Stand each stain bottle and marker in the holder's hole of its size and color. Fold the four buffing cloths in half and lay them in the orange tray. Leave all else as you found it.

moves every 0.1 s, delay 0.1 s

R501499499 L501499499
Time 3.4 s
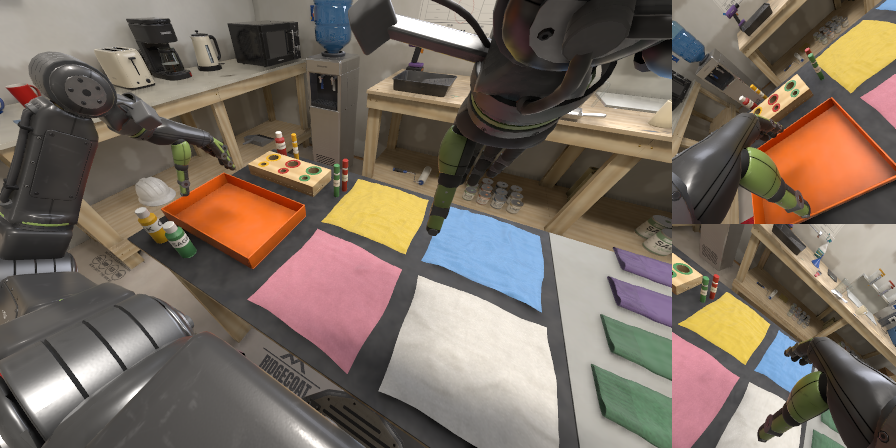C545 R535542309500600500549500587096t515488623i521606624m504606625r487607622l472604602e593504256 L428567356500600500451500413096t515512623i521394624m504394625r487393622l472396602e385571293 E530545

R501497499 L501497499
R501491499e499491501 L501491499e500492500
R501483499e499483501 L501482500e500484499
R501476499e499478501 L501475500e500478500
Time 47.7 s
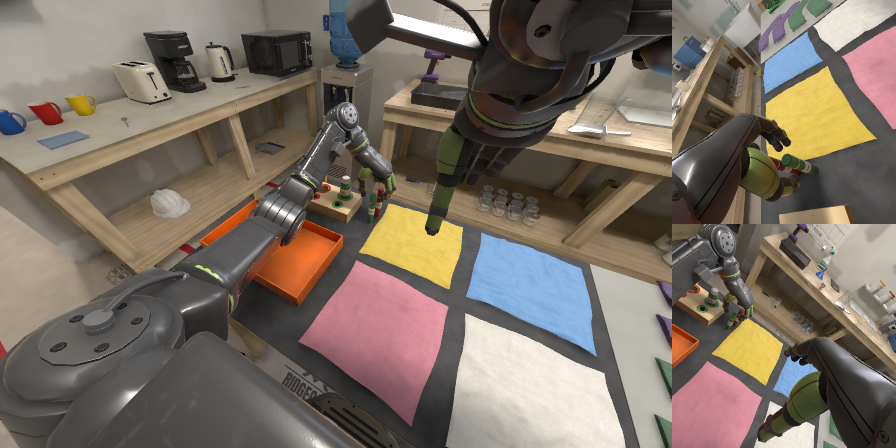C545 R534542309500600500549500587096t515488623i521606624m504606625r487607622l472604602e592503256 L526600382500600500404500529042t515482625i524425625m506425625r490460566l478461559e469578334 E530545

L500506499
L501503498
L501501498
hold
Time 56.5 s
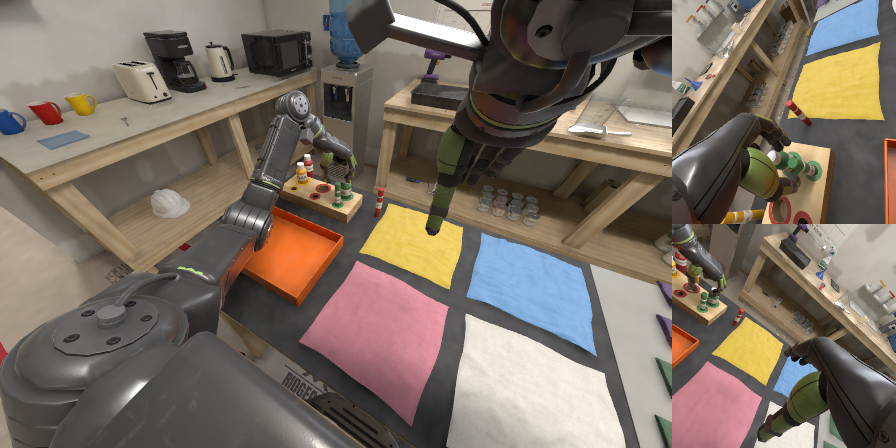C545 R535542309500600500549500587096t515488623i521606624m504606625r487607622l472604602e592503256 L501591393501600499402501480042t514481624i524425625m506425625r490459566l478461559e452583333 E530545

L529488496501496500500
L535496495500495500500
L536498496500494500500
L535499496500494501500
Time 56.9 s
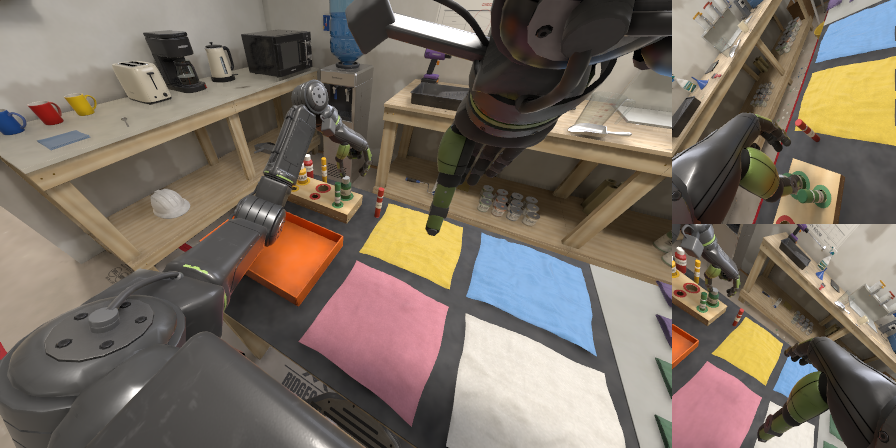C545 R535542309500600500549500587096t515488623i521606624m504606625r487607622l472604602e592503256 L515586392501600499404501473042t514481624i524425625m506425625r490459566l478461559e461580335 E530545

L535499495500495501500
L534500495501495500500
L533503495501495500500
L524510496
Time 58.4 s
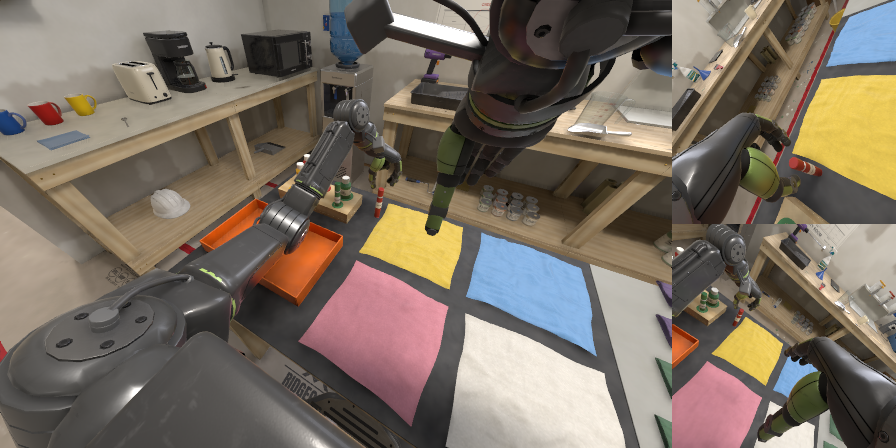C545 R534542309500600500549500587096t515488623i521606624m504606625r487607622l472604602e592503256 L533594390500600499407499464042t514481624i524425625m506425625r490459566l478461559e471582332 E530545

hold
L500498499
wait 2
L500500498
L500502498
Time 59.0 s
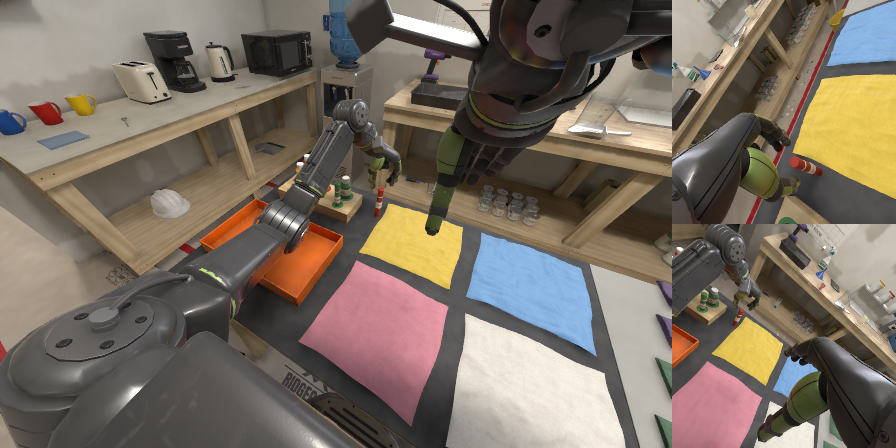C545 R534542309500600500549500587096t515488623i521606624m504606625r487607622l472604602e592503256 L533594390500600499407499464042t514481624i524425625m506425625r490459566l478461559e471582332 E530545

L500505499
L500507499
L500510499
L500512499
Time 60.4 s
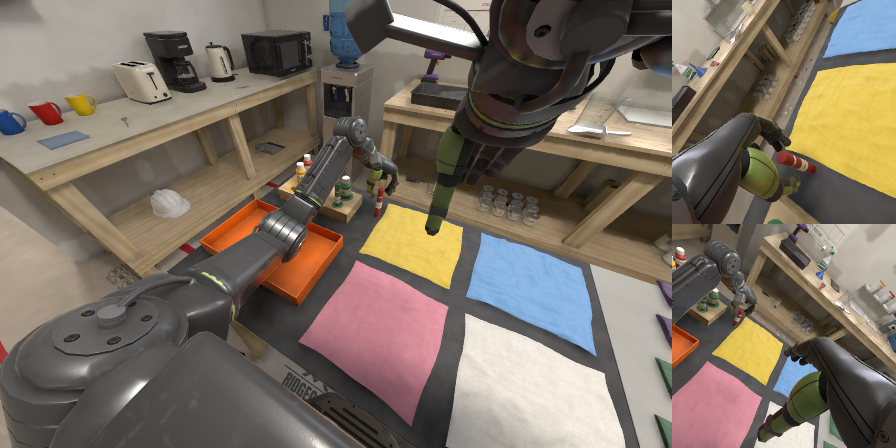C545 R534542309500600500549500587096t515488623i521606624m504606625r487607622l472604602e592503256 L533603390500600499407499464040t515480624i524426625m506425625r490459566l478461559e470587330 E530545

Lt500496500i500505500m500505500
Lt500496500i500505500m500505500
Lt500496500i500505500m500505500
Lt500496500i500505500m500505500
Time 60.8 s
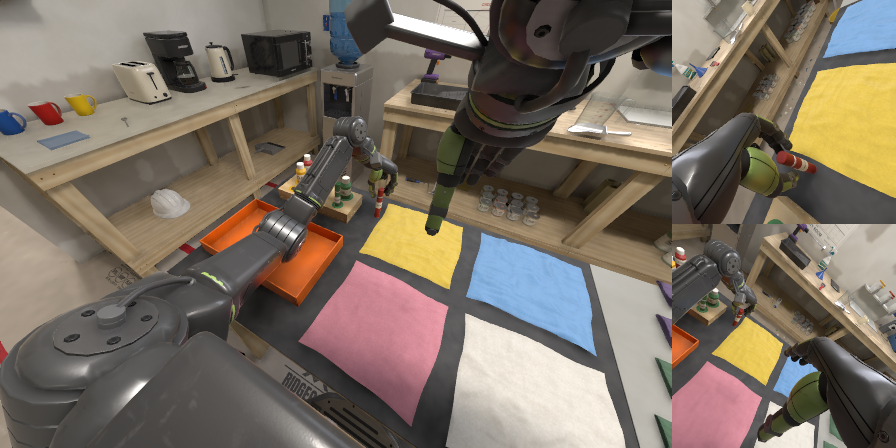C545 R534542309500600500549500587096t515488623i521606624m504606625r487607622l472604602e592503256 L533603390500600499407499464027t515474624i524433625m506432625r490459566l478461559e470587330 E530545

Lt500496500i500505500m500505500
Lt500496500i500505500m500505500
Lt500496500i500505500m500505500
Lt500495500i500505500m500505500
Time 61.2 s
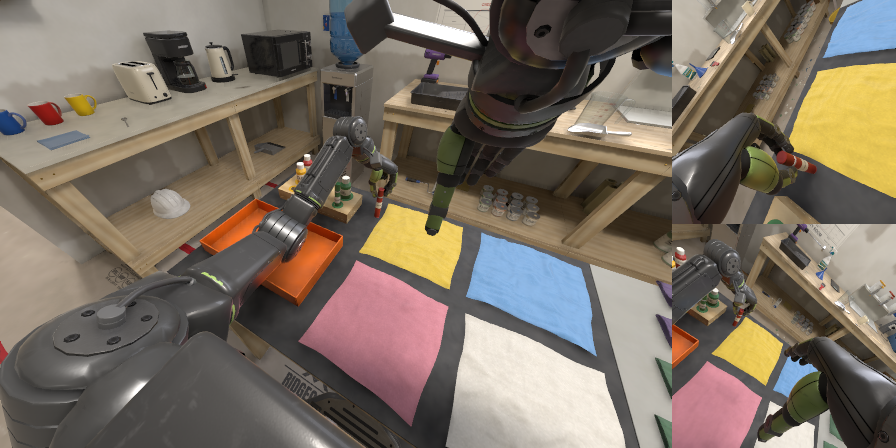C545 R534542309500600500549500587096t515488623i521606624m504606625r487607622l472604602e592503256 L533603390500600499407499464016t515469624i524439625m506439625r490459566l478461559e470587330 E530545

Lt500495500i500505500m500505500
Lt500499500i500501500m500501500
Lt500494498i499503499m500502499r500500499
Lt501489497i499504498m500503498r500500497l501500498
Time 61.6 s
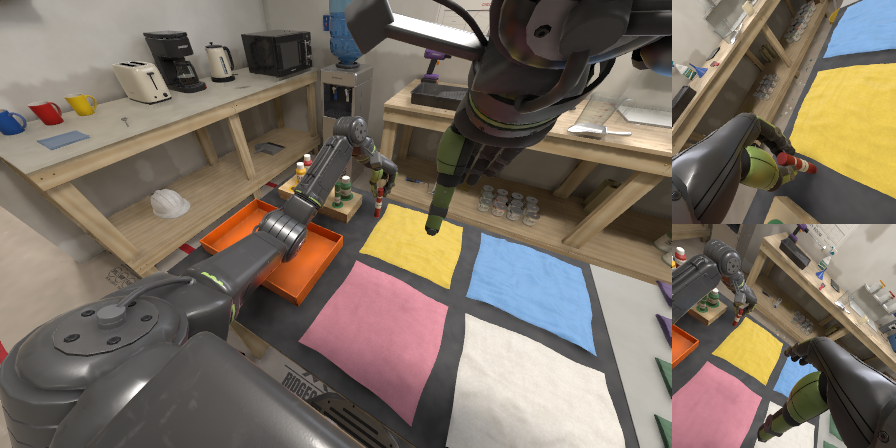C545 R534542309500600500549500587096t515488623i521606624m504606625r487607622l472604602e592503256 L533603390500600499407500464011t515468625i524442626m506442626r490459566l478461559e470587330 E530545

Lt501489496i499505498m500504497
Lt501488497i499507498m500506498r500500497l501499497
Lt501489497m500506498r500500497
Ll501500498
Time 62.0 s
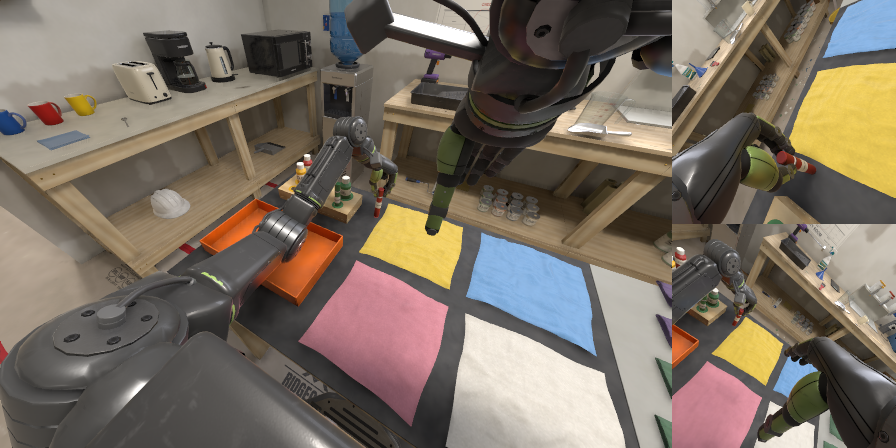C545 R534542309500600500549500587096t515488623i521606624m504606625r487607622l472604602e592503256 L533603390500600499407499464009t515466624i524442626m506442625r490459563l479460557e470587330 E530545

Lr500500497l500500498
hold
L500497499i498506498r500499497l500500498
L500493498
L499486497r500499497l500499498
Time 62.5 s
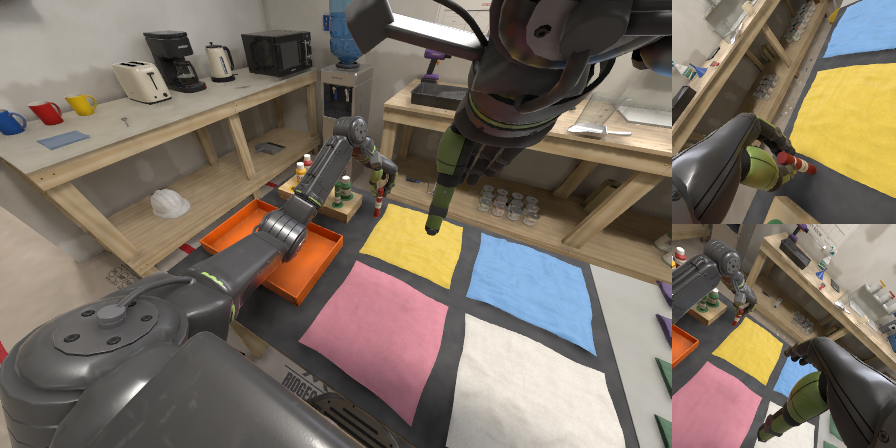C545 R534542309500600500549500587096t515488623i521606624m504606625r487607622l472604602e592503256 L533603390500600499407499464009t515466625i524443626m506443626r490459559l479460554e470587330 E530545

L498479495
L495473494
L488469492r500499499l500499499
L478472490500499500500
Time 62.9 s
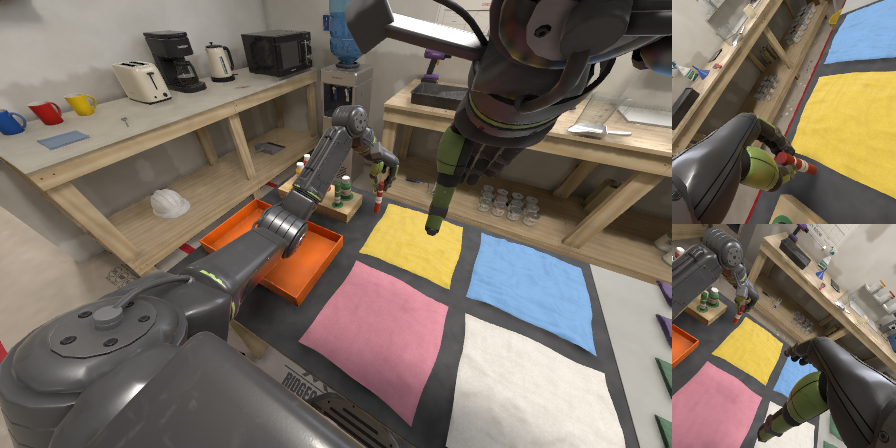C545 R534542309500600500549500587096t515488623i521606624m504606625r487607622l472604602e591503256 L532595388500600499407500464009t515466625i524443626m506443626r490458557l478459552e470584331 E530545

L468482488500498500500
L462493488500497500500
L461496488500497500500
L461497488500497500500
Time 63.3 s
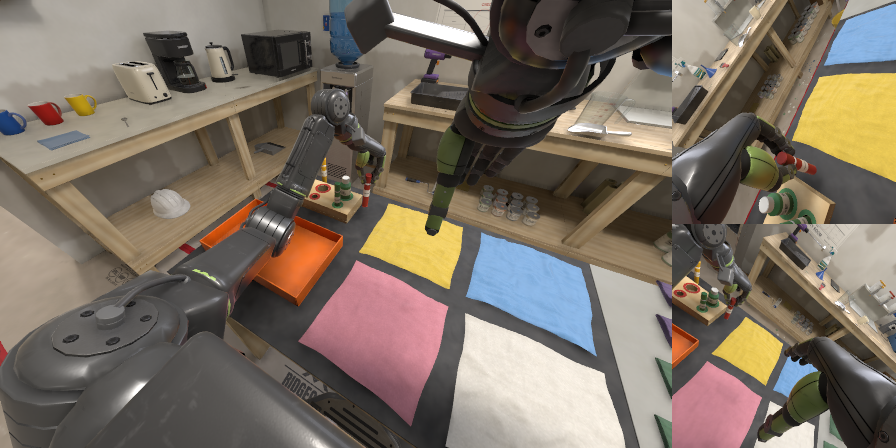C545 R534542309500600500549500587096t515488623i521606624m504606625r487607622l472604602e592503256 L519587384500600500408500461009t515466625i524443626m506443626r490458556l478458551e462586332 E530545

L461497489499497500500e463505497
L461497494499497501500e456498499
L462498504500497501500e462494500
L466501515500497500500
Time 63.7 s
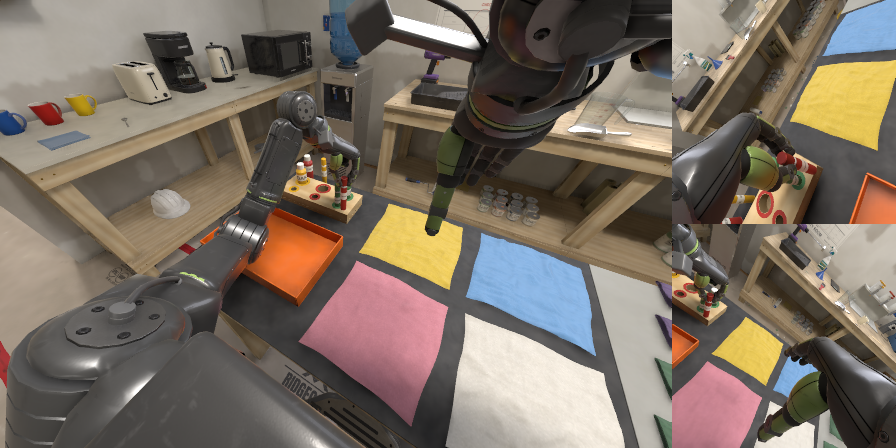C545 R534542309500600500549500587096t515488623i521606624m504606625r487607622l472604602e592504256 L502586381500600500410500457009t515466625i524443626m506443626r490458556l478458551e446589330 E530545

L471501525499496500500
L475502529499496500500
L476501531500496500500
L477502529501497500500
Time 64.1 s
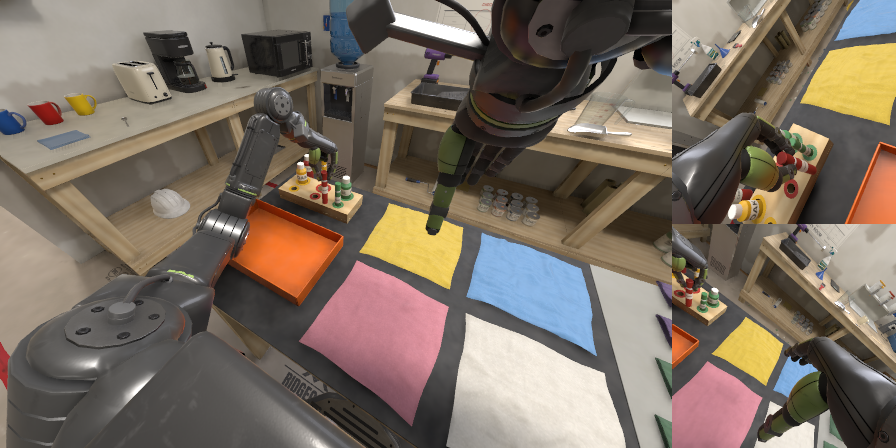C545 R535542309500600500549500587096t515488623i521606624m504606625r487607622l472604602e592503256 L489587390500600499412499452009t515466625i524443626m506443626r490458556l478458551e439585331 E530545

L482503524501497500500
L489503518
L495504513
L499503507
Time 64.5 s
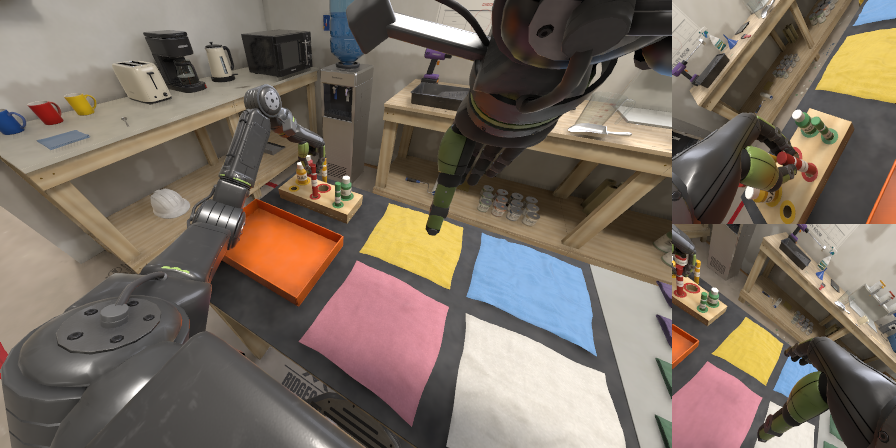C545 R535542309500600500549500587096t515488623i521606624m504606625r487607622l472604602e592503256 L481589402500600499414500448009t515466625i524443626m506443626r490458556l478458551e439580333 E530545

L501501502
hold
hold
L500499498
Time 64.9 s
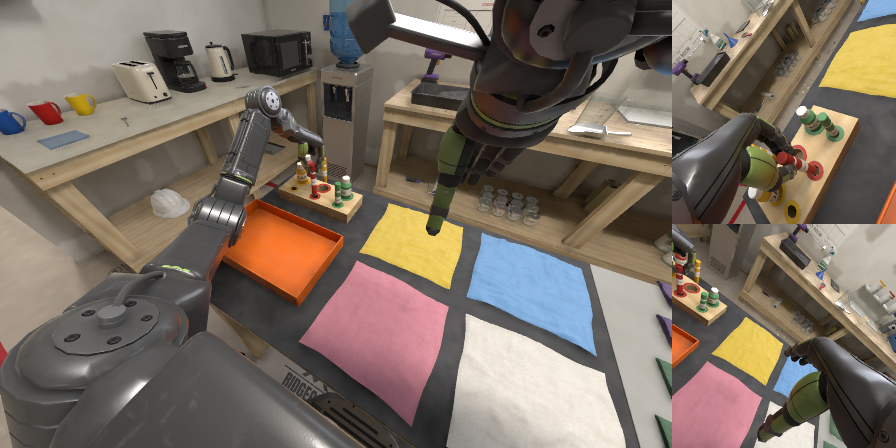C545 R535542309500600500549500587096t515488623i521606624m504606625r487607622l472604602e592503256 L481590404500600499414500449009t515466625i524443626m506443626r490458556l478458551e439579333 E530545

L501501499
L501502499
L501504499
L500506498
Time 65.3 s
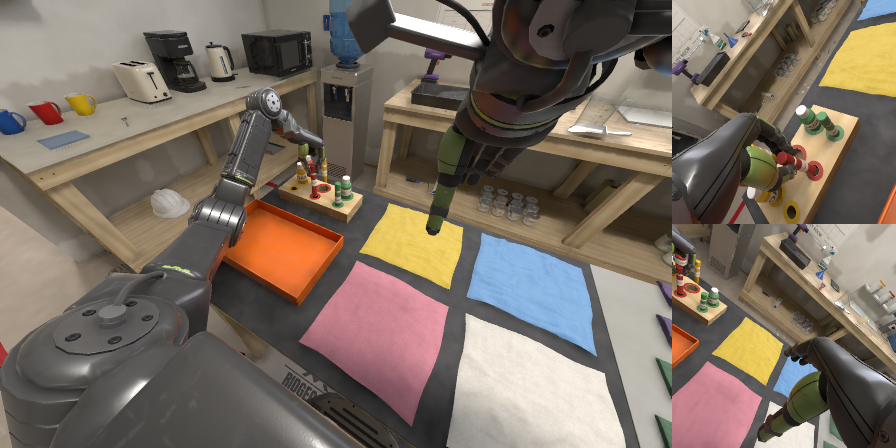C545 R535542309500600500549500587096t515488623i521606624m504606625r487607622l472604602e592503256 L481591404500600499414500448009t515466625i524443626m506443626r490458556l478458551e439580333 E530545

L500507498
L500507498
L501507499
L501507499
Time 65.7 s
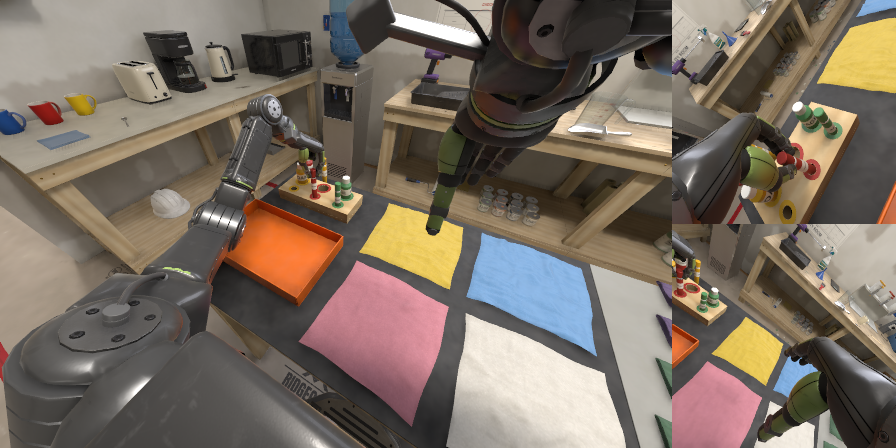C545 R535542309500600500549500587096t515488623i521606624m504606625r487607622l472604602e592503256 L481595404500600499414500449009t515466625i524443626m506443626r490458556l478458551e438582332 E530545

L500507499
L500506498
L500505498
L501503499
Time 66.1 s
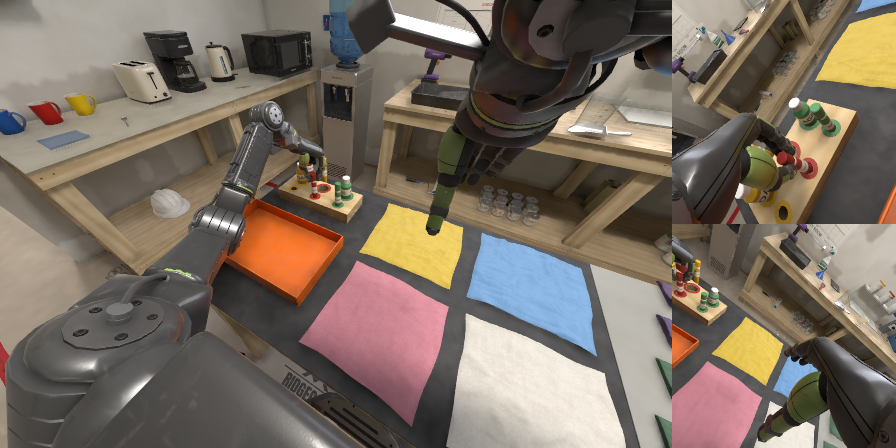C545 R535542309500600500549500587096t515488623i521606624m504606625r487607622l472604602e592503256 L481599404500600499414500449009t515466625i524443626m506443626r490458556l478458551e438584331 E530545

L501501499
hold
hold
hold
Lt501494499i499503499m500503499
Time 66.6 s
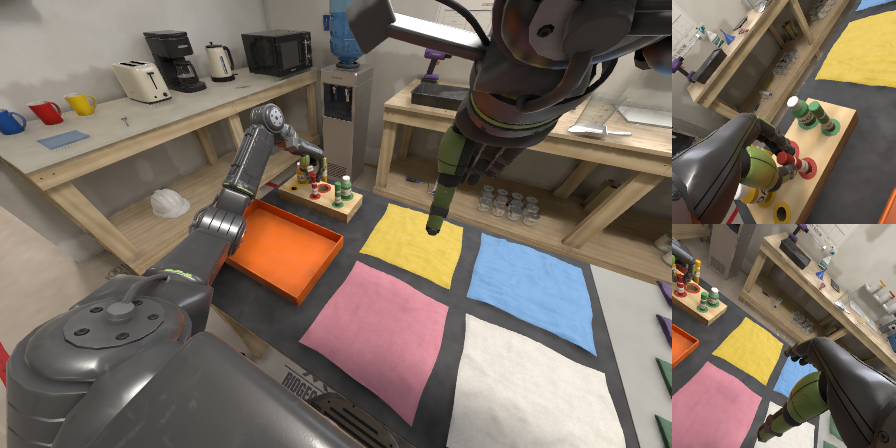C545 R535542309500600500549500587096t515488623i521606624m504606625r487607622l472604602e592503256 L481600404500600499414500449009t515466625i524443626m506443626r490458556l478458551e438584331 E530545

Lt500499500i500501500m500501500
Lt500502500i500498500m500498500
Lt500504500i500496500m500496500
Lt500510499i501488499m500488499r500501502l500501501
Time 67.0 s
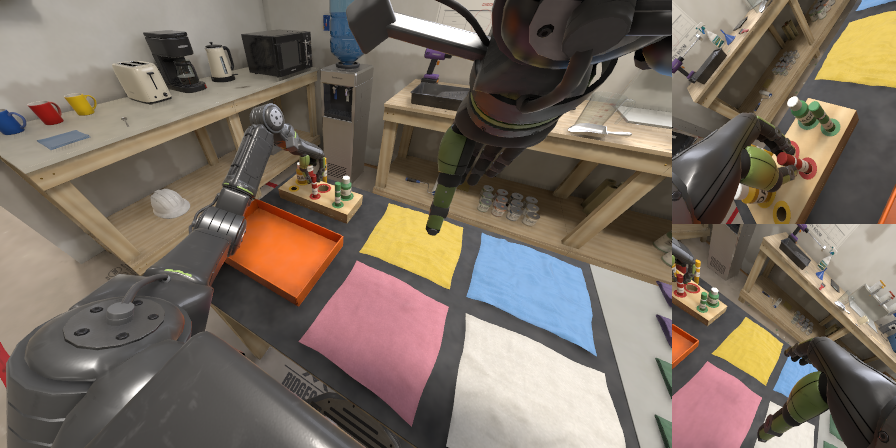C545 R535542309500600500549500587096t515488623i521606624m504606625r487607622l472604602e592503256 L481600404500600499414500449012t515468625i524441626m506441626r490458556l478458551e438584331 E530545

Lt500512499i500485499m500485499r500503503l501502505
Lt500508500i500490500m500490500r500501506l500501503
Lt500503500i499496500r500501504l501501505
Lr500500503l501501504
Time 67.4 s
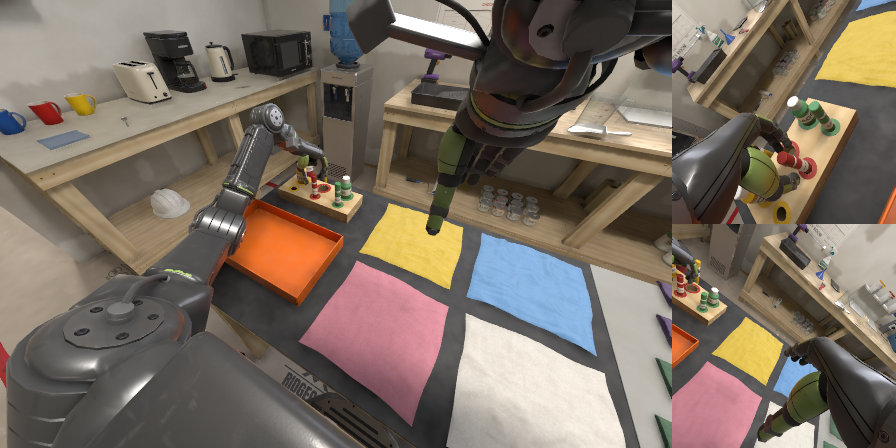C545 R535542309500600500549500587096t515488623i521606624m504606625r487607622l472604602e592503256 L481600404500600499414500448037t515479625i524427626m506427625r490460561l478460555e438584331 E530545

Lt500499500r500500502
Lr500500502l500501502
Lr500500502
Lr500500502l500500501
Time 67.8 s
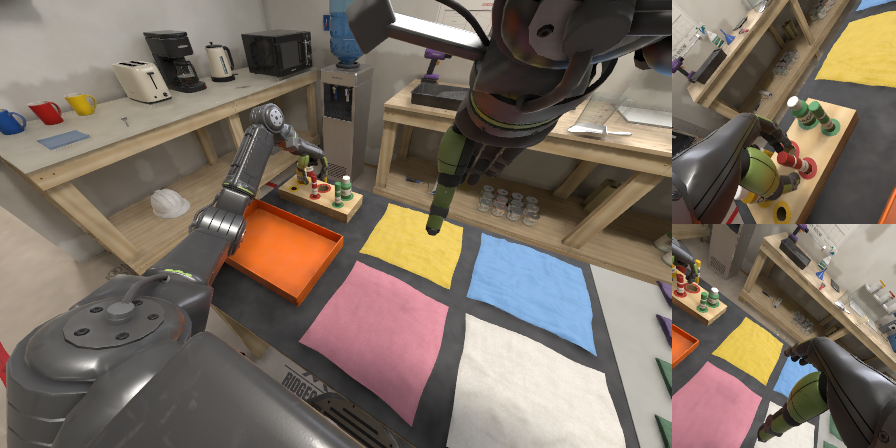C545 R535542309500600500549500587096t515488623i521606624m504606625r487607622l472604602e592503256 L481600404500600499414500448036t515479625i524428625m506428626r490460564l479461559e438584331 E530545

Lr500500502
hold
L500497498t500503500i500497500m500497500
L500495498
L500491499
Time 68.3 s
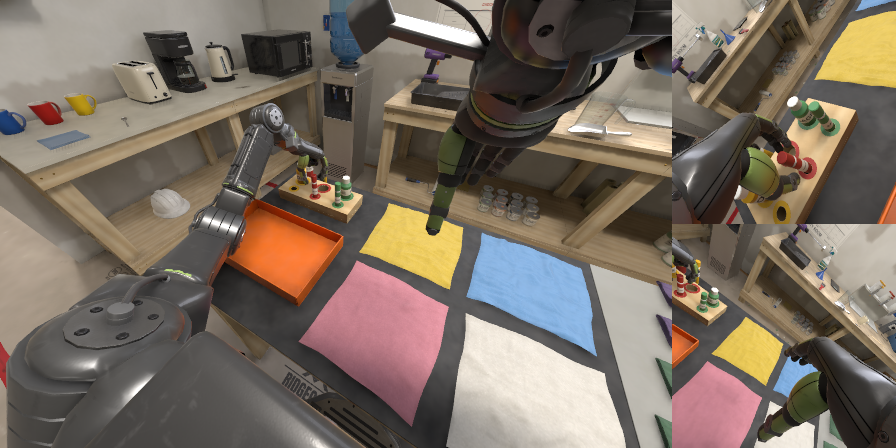C545 R535542309500600500549500587096t515488623i521606624m504606625r487607622l472604602e592503256 L481599404500600499414500449039t515480625i524426625m506426626r490460566l478461559e438584331 E530545

L500486499
L500481499
L501476498
L501474498
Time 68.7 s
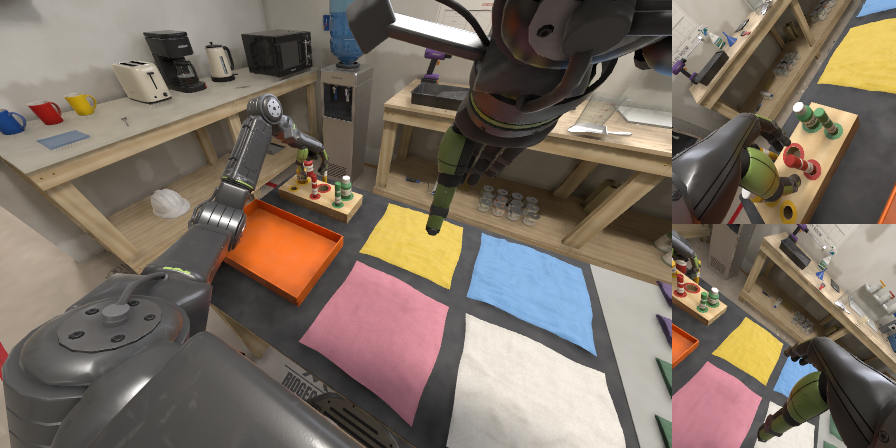C545 R535542309500600500549500587096t515488623i521606624m504606625r487607622l472604602e592503256 L481593404500600499414500448042t515481625i524425625m506425626r490460566l478461559e438582332 E530545

L500476498
L500482499
L500488499
L500492498
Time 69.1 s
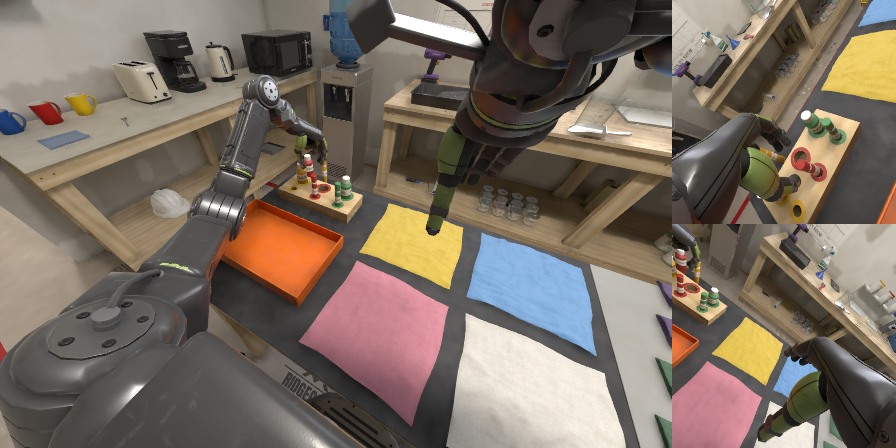C545 R535542309500600500549500587096t515488623i521606624m504606625r487607622l472604602e592503256 L481585404500600500414500449042t515481625i524425625m506425626r490460566l478461559e440577335 E530545

L501495498
hold
hold
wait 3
B500505500
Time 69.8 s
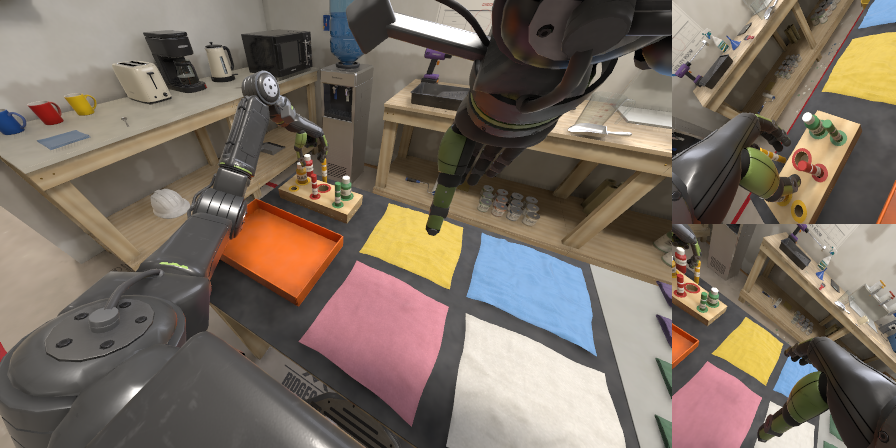C545 R535542309500600500549500587096t515488623i521606624m504606625r487607622l472604602e592503256 L481583404500600499414500449042t515481625i524425625m506425626r490460566l478461559e440575335 E530545

B500515500
B500527500
B500538500
L494501502 B500546501
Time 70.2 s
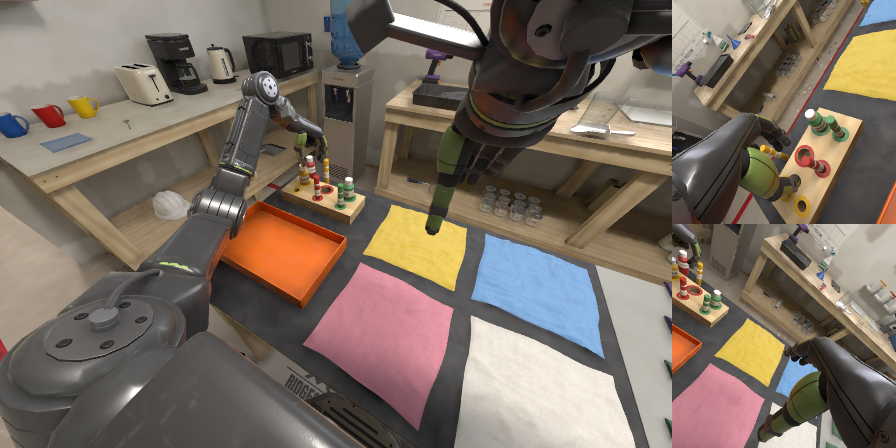C545 R534542309500600500549500587096t515488623i521606624m504606625r487607622l472604602e590504257 L480583404500600500414500449042t515481625i524425625m506425626r490460566l478461559e438576336 E529545

B500551501
B500553500
L501498498500500500500 B500551500
B500547500
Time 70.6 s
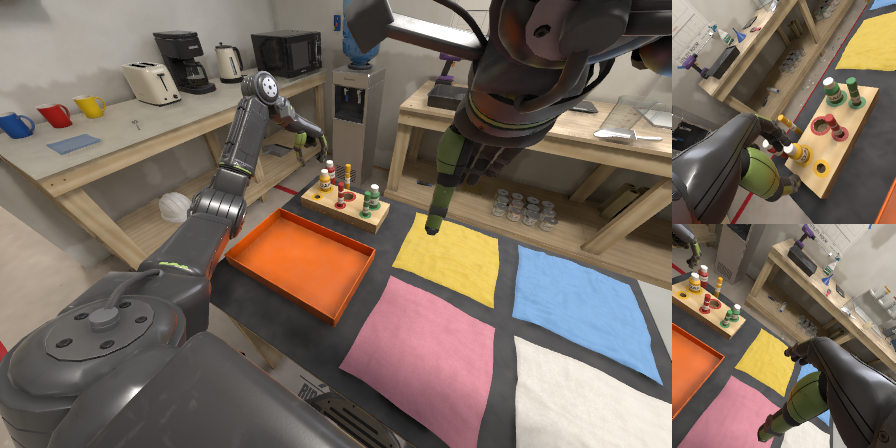C545 R534542309501600500549500587096t515488623i521606624m504606625r487607622l472604602e592503256 L481584404500600499414500448042t515481625i524425625m506425626r490460566l478461559e440575335 E530545

B500538500
B500529500
B500518500
hold
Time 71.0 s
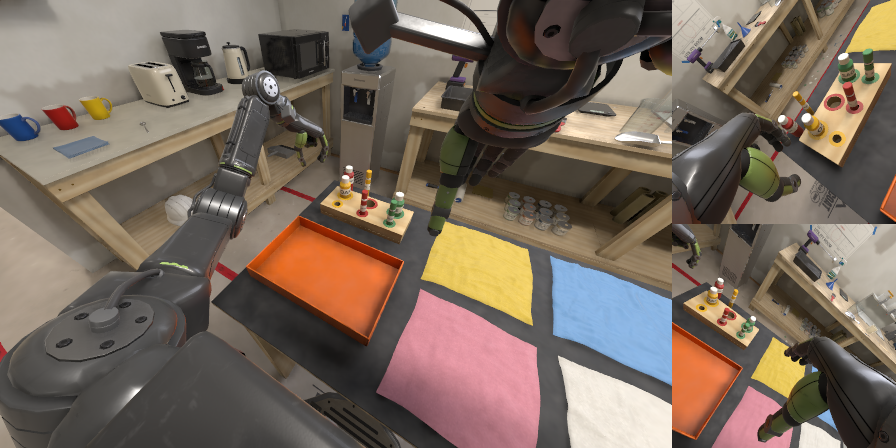C545 R535542308501600500549500587096t515488623i521606624m504606625r487607622l472604602e594504255 L481584403501600499414500448042t515481625i524425625m506425626r490460566l478461559e441575334 E530545

hold
L507498498500499500500 B500500500
L510499500500497500500
L514501504500495500500
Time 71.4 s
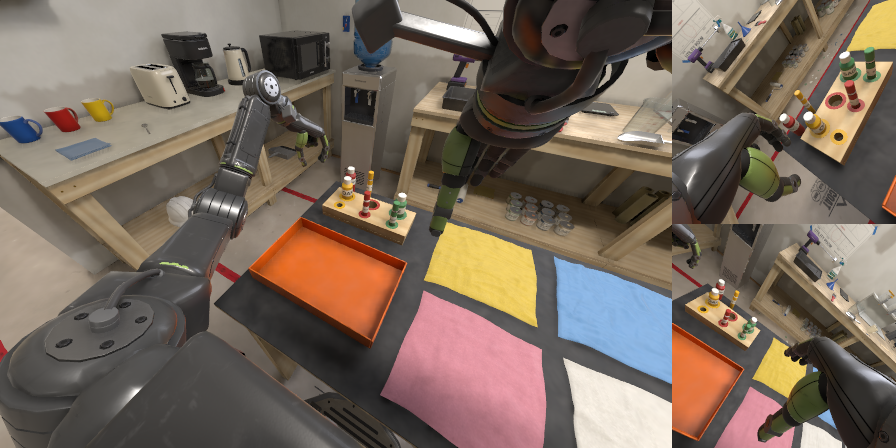C545 R535542309500600500549500587096t515488623i521606624m504606625r487607622l472604602e592504256 L482583404500600499415500448042t515481625i524425625m506425626r490460566l478461559e440575335 E530545

L521501505500493500500
L532500504501491500500
L541499504501489500500
L543498504501488500500
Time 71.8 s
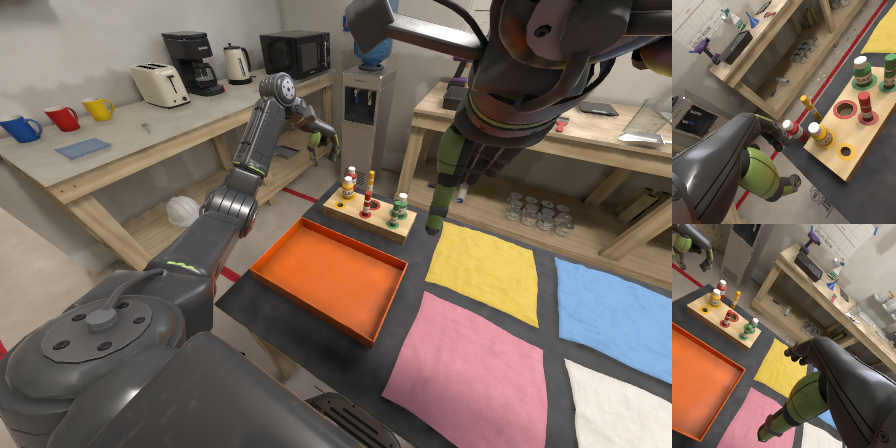C545 R535542309501600500549500587096t515488623i521606624m504606625r487607622l472604602e592503256 L492584406500600499420500439042t515481625i524425625m506425626r490460566l478461559e447575336 E530545

L542499505501488500500
L541500506501489500500
L541501506501489500500
L541503506501489500500
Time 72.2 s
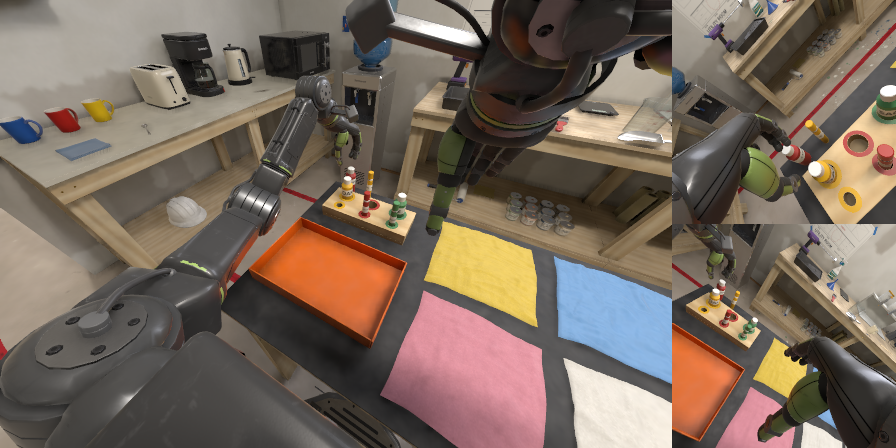C545 R534542309500600500549500587096t515488623i521606624m504606625r487607622l472604602e592503256 L509584409500600500432500427042t515481625i524425625m506425626r490460566l478461559e459573337 E530545

L539507505500490500500
L529513504500493500500
L518517502
L509516501501499500500
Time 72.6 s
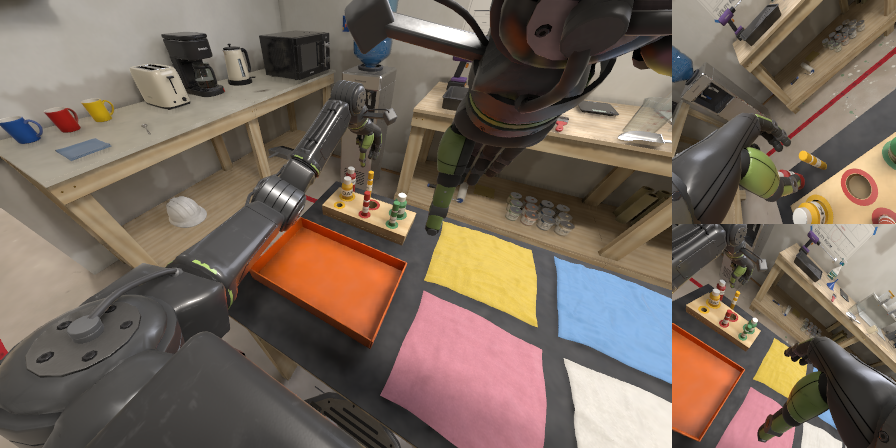C545 R534542309500600500549500587096t515488623i521606624m504606625r487607622l472604602e591503256 L525588412500600499443499418042t515481625i524425625m506425626r490460566l478461559e471569336 E530545

L505511500
L502505499
hold
hold
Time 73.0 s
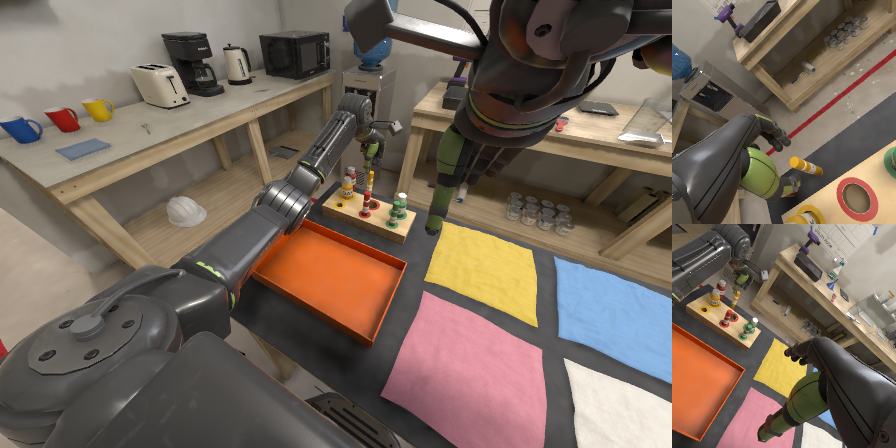C545 R534542309500600500549500587096t515488623i521606624m504606625r487607622l472604602e592503256 L528594412500600500444500417042t515481625i524425625m506425626r490460566l478461559e473571335 E530545

L500500498
L500502499
L500505499
L501507499
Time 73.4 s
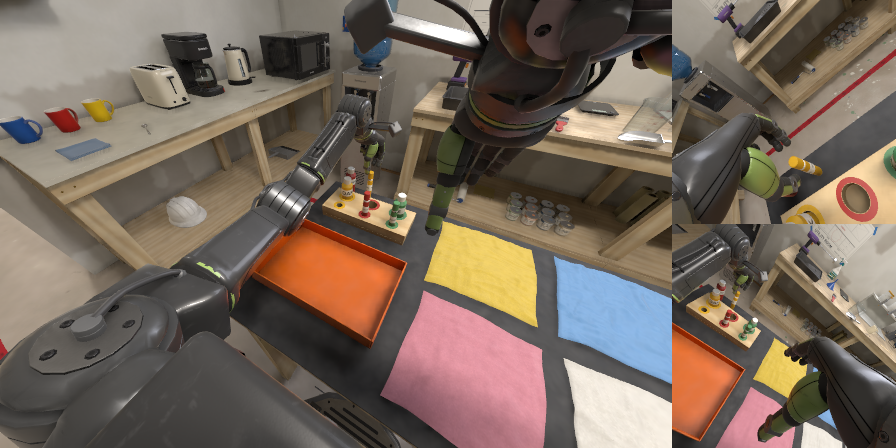C545 R534542309500600500549500587096t515488623i521606624m504606625r487607622l472604602e591503256 L528594413500600500444500417042t515481625i524425625m506425626r490460566l478461559e473572335 E530545

L501510498
L501512498
L500511499
L500509499
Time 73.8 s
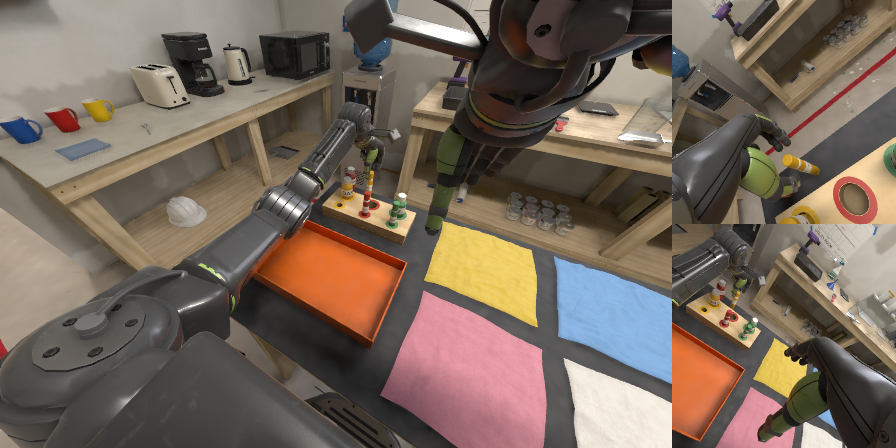C545 R534542309500600500549500587096t515488623i521606624m504606625r487607622l472604602e591503256 L528599413500600500444500417042t515481625i524425625m506425626r490460566l478461559e472574335 E530545

L500506499
L500503498
L500500498
hold
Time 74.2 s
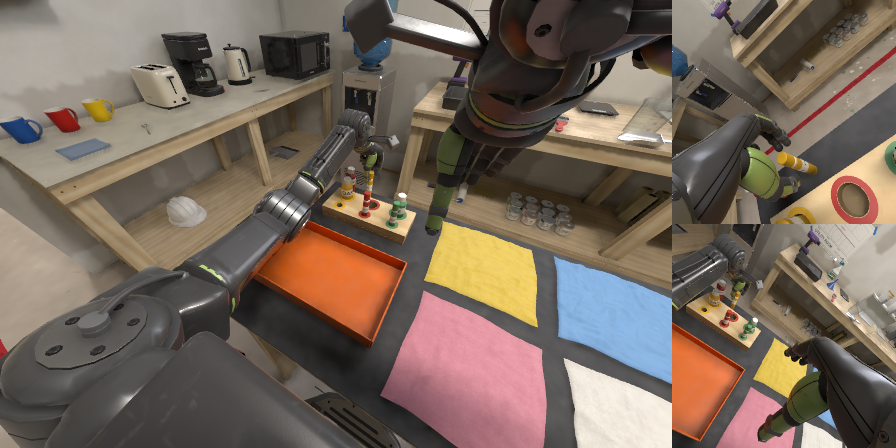C545 R534542309500600500549500587096t515488623i521606624m504606625r487607622l472604602e592503256 L528602413500600500444500417042t515481625i524425625m506425626r490460566l478461559e472576334 E530545

hold
Lt500494500i500505500m500506500
hold
Lt500494500i500505500m500506500
Lt500495500i500505500m500506500
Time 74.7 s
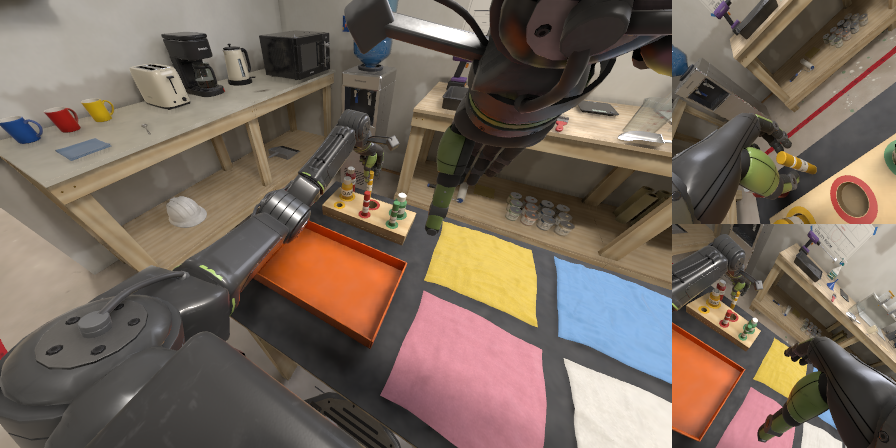C545 R534542309500600500549500587096t515488623i521606624m504606625r487607622l472604602e591503256 L528603413500600500444500417032t515476625i524429625m506430626r490460566l478461559e472576334 E530545

Lt500495500i500505500m500506500
Lt500495500i500505500m500506500
Lt500495500i500505500m500506500
Lt500495500i500505500m500506500
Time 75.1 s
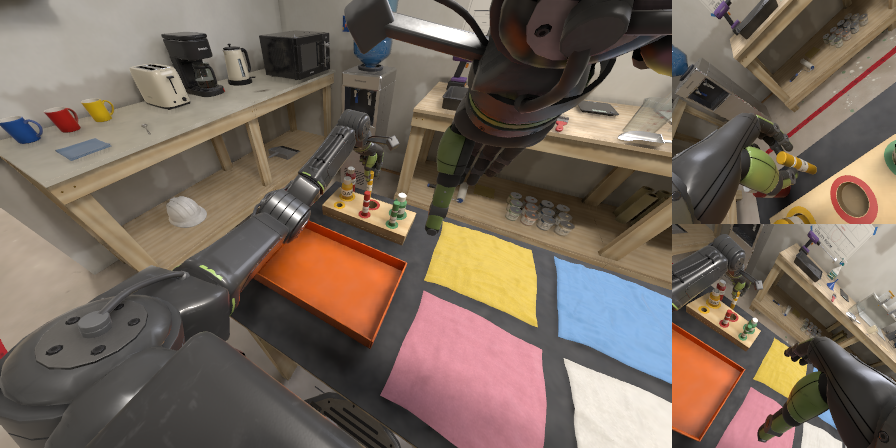C545 R534542309500600500549500587096t515488623i521606624m504606625r487607622l472604602e591503256 L528603413500600500444500417020t515471625i524435625m506437626r490460566l478461559e472576334 E530545

Lt500495500i500505500m500506500
Lt500495500i500505500m500506500
Lt500500499i500505500m500501499
Li500505500
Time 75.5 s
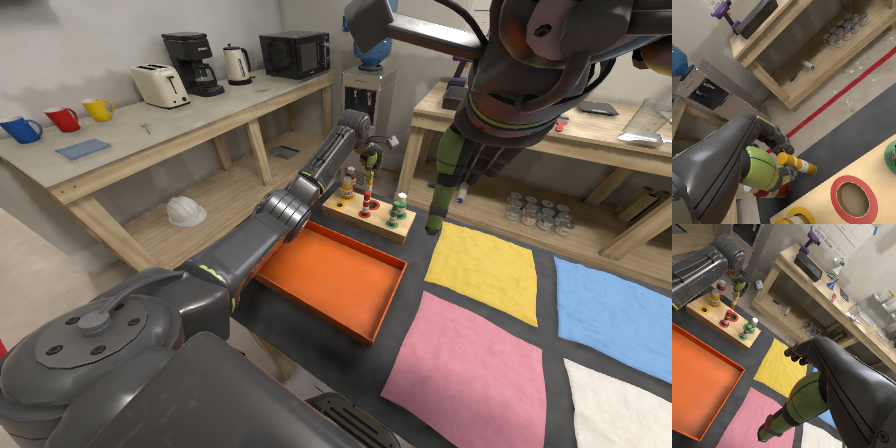C545 R534542309500600500549500587096t515488623i521606624m504606625r487607622l472604602e592503256 L528602413500600500444500417012t516468625i524441626m507441627r490460566l478461559e472576334 E530545

Lt500495498i500501499m500504498
Lt500489498i499501499m500506498r500500499l500500499
Lt501488498i499501499r500500497l501500497
Li499503499m499506498
